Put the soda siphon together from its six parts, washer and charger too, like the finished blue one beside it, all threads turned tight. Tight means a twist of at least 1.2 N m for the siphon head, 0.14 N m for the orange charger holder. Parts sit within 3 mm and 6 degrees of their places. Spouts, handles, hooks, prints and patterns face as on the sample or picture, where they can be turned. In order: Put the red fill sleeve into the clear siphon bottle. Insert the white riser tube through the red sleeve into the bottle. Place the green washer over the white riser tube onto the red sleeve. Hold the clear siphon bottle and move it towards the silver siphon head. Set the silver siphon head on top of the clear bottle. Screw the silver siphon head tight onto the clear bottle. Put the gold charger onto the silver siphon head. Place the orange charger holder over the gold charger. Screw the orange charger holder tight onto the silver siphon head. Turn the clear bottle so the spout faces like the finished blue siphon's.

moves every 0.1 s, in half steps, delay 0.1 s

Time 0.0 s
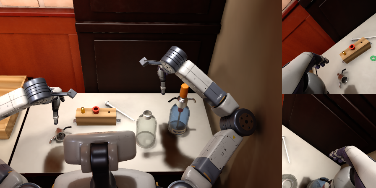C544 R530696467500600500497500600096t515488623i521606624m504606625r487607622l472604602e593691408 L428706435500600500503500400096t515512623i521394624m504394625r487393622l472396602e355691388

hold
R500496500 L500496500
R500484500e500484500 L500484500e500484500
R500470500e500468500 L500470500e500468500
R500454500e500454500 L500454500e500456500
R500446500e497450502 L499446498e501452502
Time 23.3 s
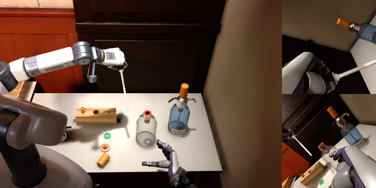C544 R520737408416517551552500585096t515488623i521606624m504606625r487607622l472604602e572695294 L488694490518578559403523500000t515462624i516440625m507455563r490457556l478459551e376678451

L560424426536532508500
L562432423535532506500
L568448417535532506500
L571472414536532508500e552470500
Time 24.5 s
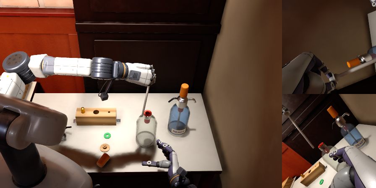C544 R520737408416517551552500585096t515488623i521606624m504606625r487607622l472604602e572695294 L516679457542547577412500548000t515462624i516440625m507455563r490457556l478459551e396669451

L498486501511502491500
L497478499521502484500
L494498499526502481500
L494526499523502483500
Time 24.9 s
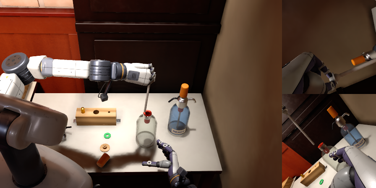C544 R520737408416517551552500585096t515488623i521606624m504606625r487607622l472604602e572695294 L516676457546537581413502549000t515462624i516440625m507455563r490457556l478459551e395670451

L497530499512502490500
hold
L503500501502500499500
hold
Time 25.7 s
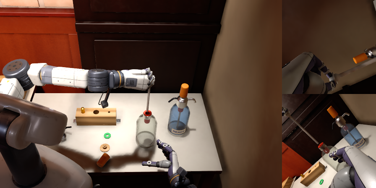C544 R520737408416517551552500585096t515488623i521606624m504606625r487607622l472604602e572695294 L515680457549527583413503550000t515462624i516440625m507455563r490457556l478459551e393678452

L499522498503500498500
L500532500t502490497i502511496
L501538502
L500554500
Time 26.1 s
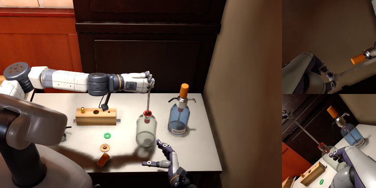C544 R520737408416517551552500585096t515488623i521606624m504606625r487607622l472604602e572695294 L515684457549526583413503550000t516462624i516441625m507455563r490457556l478459551e393681452

L500572500e498546497
L500588500
L500592500
L500594500
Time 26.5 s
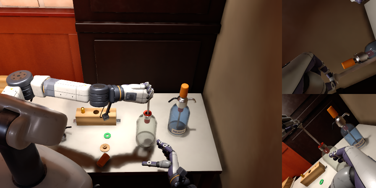C544 R520737408416517551552500585096t515488623i521606624m504606625r487607622l472604602e572695294 L515701457549526583413503550000t516463624i516441625m507455563r490457556l478459551e392694451

L500594500
L500594500
L500592500
L500576500
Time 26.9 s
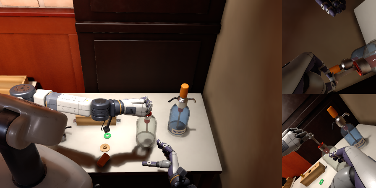C544 R520737408416517551552500585096t515488623i521606624m504606625r487607622l472604602e572695294 L515718457549526583413503550000t516463624i516441625m507455563r490457556l478459551e391705448

L500558500
L500540500e499522491
L499530498
L499516498
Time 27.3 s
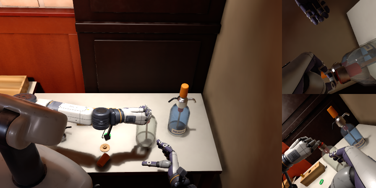C544 R520737408416517551552500585096t515488623i521606624m504606625r487607622l472604602e572695294 L515730457549526583413503550000t516463624i516441625m507455563r490457556l478459551e390714445

L500508500
hold
hold
Lt501494498i501505498
Lt501500500i500501500
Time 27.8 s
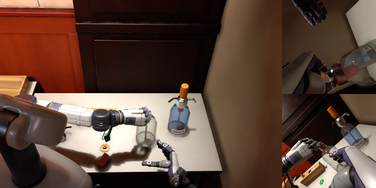C544 R520737408416517551552500585096t515488623i521606624m504606625r487607622l472604602e572695294 L515730457549526583413503550000t515463624i516441625m507455563r490457556l478459551e390715444

Lt500502500i500498500
Lt500504500i500497500
hold
hold
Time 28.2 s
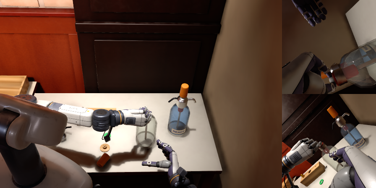C544 R520737408416517551552500585096t515488623i521606624m504606625r487607622l472604602e572695294 L515731457549526583413503550005t515466624i516438625m507455563r490457556l478459551e390715444

Lt501501500i500502500
Li500502500
L497492495t501509500i500496500m500500502r500500503l500500502
L491478487t500511500i499494500m500501507r500501504l500501503
L488466477t500508500m500501505r500502507l501502506
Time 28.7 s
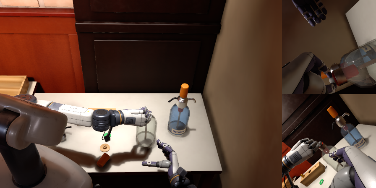C544 R520737408416517551552500585096t515488623i521606624m504606625r487607622l472604602e572695294 L515730457549526583413503550007t515468624i516438625m507455563r490458556l478459551e390715444

L487464475t499502500i499497500m500501504l501502505
L489472483t500499500m499500502r500500504l500500503
L495486492r500500502l500500502
Lm500500502r500500502l500500502
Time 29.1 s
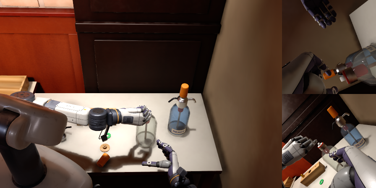C544 R520737408416517551552500585096t515488623i521606624m504606625r487607622l472604602e572695294 L512724453549526583413503550016t515475624i515432625m507456569r490459563l478461557e389712446

Lm500500502
Lm500500502
Lm500500502r500501501
Lt500504501i500494502m500500502
Lt499515502i499483502m500500502
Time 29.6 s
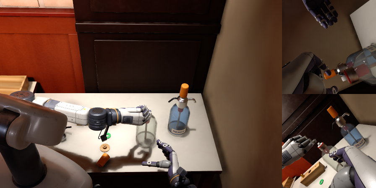C544 R520737408416517551552500585096t515488623i521606624m504606625r487607622l472604602e572695294 L512723452549526583413503550017t515476624i515430626m506457572r490460566l478461559e389711446

Lt500528501i500471500m500500502
Lt500532498i500471497
Lt501523497i501479497
Lt500512497
